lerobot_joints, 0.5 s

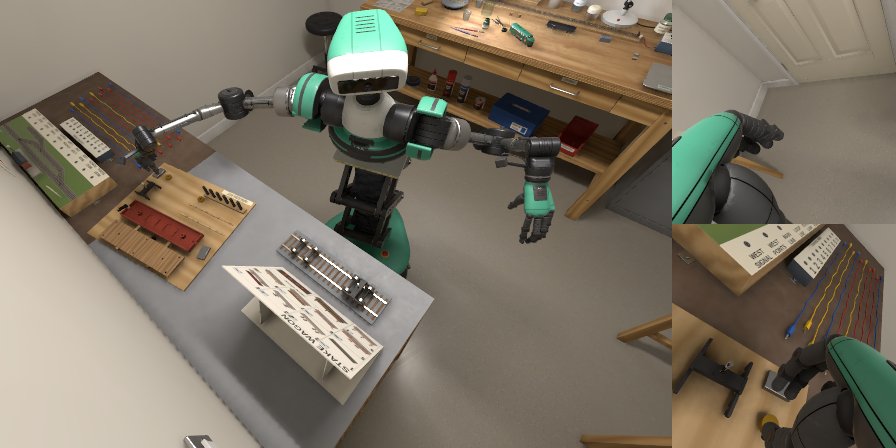R joints 73 79 -53 59 45 -87 76, 425 -759 942, 0 0 -100, -16 -99 0, 29, tips 15 25 124, 23 69 125, 6 69 125, -10 40 66, -21 39 60. L joints 136 138 -84 131 78 -95 12, 240 539 1029, 0 0 -100, -90 -43 0, 96, tips 15 12 123, 21 -106 124, 4 -106 125, -13 -107 122, -28 -104 102. Torso joints 212. Base. Camera 901 297 1826, -48 -26 -84, -40 91 -5
{"right_j1.pos": 72.8, "right_j2.pos": 78.8, "right_j3.pos": -53.4, "right_j4.pos": 58.6, "right_j5.pos": 44.6, "right_j6.pos": -87.2, "right_j7.pos": 75.7, "right_grip.pos": 30, "right_thumb_x.pos": 15.1, "right_thumb_y.pos": 24.9, "right_thumb_z.pos": 124.3, "right_index_x.pos": 23.5, "right_index_y.pos": 68.7, "right_index_z.pos": 125.1, "right_middle_x.pos": 6.0, "right_middle_y.pos": 69.0, "right_middle_z.pos": 125.0, "right_ring_x.pos": -10.1, "right_ring_y.pos": 39.8, "right_ring_z.pos": 65.8, "right_little_x.pos": -21.3, "right_little_y.pos": 38.8, "right_little_z.pos": 59.5, "left_j1.pos": 136.0, "left_j2.pos": 137.7, "left_j3.pos": -84.5, "left_j4.pos": 130.6, "left_j5.pos": 78.5, "left_j6.pos": -94.9, "left_j7.pos": 12.5, "left_grip.pos": 100, "left_thumb_x.pos": 15.1, "left_thumb_y.pos": 12.0, "left_thumb_z.pos": 123.1, "left_index_x.pos": 21.1, "left_index_y.pos": -105.7, "left_index_z.pos": 124.2, "left_middle_x.pos": 4.0, "left_middle_y.pos": -106.2, "left_middle_z.pos": 125.3, "left_ring_x.pos": -12.5, "left_ring_y.pos": -106.9, "left_ring_z.pos": 121.5, "left_little_x.pos": -28.1, "left_little_y.pos": -104.4, "left_little_z.pos": 102.2, "t1.pos": 211.8, "forward.pos": 0.0, "left.pos": 0.0, "turn_left.pos": 0.0}

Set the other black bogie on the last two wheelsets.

{"right_j1.pos": 72.8, "right_j2.pos": 79.2, "right_j3.pos": -53.4, "right_j4.pos": 59.8, "right_j5.pos": 44.6, "right_j6.pos": -87.8, "right_j7.pos": 76.2, "right_grip.pos": 30, "right_thumb_x.pos": 15.2, "right_thumb_y.pos": 24.7, "right_thumb_z.pos": 124.3, "right_index_x.pos": 23.4, "right_index_y.pos": 68.7, "right_index_z.pos": 125.0, "right_middle_x.pos": 6.0, "right_middle_y.pos": 69.0, "right_middle_z.pos": 125.0, "right_ring_x.pos": -10.2, "right_ring_y.pos": 40.3, "right_ring_z.pos": 65.7, "right_little_x.pos": -21.0, "right_little_y.pos": 38.8, "right_little_z.pos": 59.5, "left_j1.pos": 136.0, "left_j2.pos": 137.8, "left_j3.pos": -84.8, "left_j4.pos": 130.0, "left_j5.pos": 78.4, "left_j6.pos": -94.5, "left_j7.pos": 12.0, "left_grip.pos": 100, "left_thumb_x.pos": 15.1, "left_thumb_y.pos": 12.0, "left_thumb_z.pos": 123.1, "left_index_x.pos": 21.1, "left_index_y.pos": -105.7, "left_index_z.pos": 124.2, "left_middle_x.pos": 4.0, "left_middle_y.pos": -106.2, "left_middle_z.pos": 125.3, "left_ring_x.pos": -12.5, "left_ring_y.pos": -106.9, "left_ring_z.pos": 121.5, "left_little_x.pos": -28.1, "left_little_y.pos": -104.4, "left_little_z.pos": 102.2, "t1.pos": 211.8, "forward.pos": -1.8, "left.pos": -70.0, "turn_left.pos": 3.9}
